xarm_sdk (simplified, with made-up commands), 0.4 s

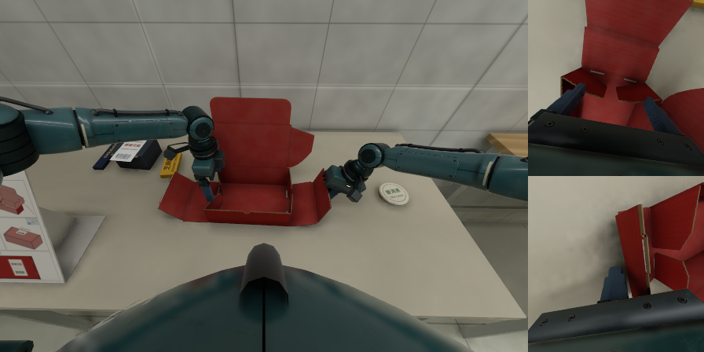R 494 -185 30, 2 43 -90, 5 90 43, 0. L 513 150 89, 1 -1 -100, 100 -3 1, 103. Base. Head 0 48. Camera 106 -1 568, 67 0 -74, 0 -100 0
right.set_servo_cartesian([494.5, -185.5, 30.4, 154.8, 0.0, 176.7])
right.set_gripper_position(0)
left.set_servo_cartesian([513.2, 149.7, 89.1, 179.5, 0.3, 88.2])
left.set_gripper_position(798)
base.move(0.0, 0.0, 0.0)
head.move(0.0, 48.0)

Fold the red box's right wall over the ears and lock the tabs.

right.set_servo_cartesian([496.1, -159.1, 63.4, 150.7, 0.1, 176.3])
right.set_gripper_position(169)
left.set_servo_cartesian([508.4, 150.8, 76.1, 180.6, 0.2, 88.2])
left.set_gripper_position(802)
